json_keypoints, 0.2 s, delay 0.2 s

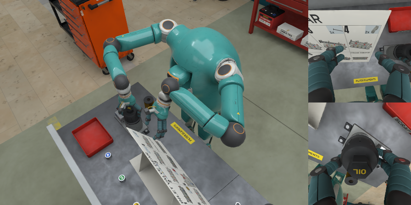R 438 -33 126, -1 0 -100, 63 -78 -1, 71, tips 0 -45 145, 12 44 146, -12 43 146. L 441 203 247, 47 -3 -88, -9 -100 -1, 75, tips 0 47 145, 12 -46 147, -12 -46 147. Base. Camera 716 828 1202, -29 -59 -75, -83 55 -11
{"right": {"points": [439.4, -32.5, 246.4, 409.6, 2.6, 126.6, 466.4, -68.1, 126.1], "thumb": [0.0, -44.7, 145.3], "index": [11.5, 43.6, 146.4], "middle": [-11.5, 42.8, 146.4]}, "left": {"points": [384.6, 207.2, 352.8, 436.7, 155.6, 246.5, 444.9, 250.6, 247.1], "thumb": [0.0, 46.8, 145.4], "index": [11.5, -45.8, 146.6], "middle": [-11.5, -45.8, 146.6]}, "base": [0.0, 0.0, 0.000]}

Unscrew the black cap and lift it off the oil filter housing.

{"right": {"points": [441.0, -34.2, 248.6, 401.6, -35.1, 129.0, 477.8, -31.4, 128.2], "thumb": [0.0, -11.7, 137.5], "index": [11.5, 16.4, 141.8], "middle": [-11.5, 17.5, 141.7]}, "left": {"points": [384.9, 207.1, 352.7, 436.9, 155.4, 246.5, 445.3, 250.4, 247.1], "thumb": [0.0, 46.9, 145.4], "index": [11.5, -45.7, 146.7], "middle": [-11.5, -45.7, 146.7]}, "base": [-0.1, 0.1, 0.000]}
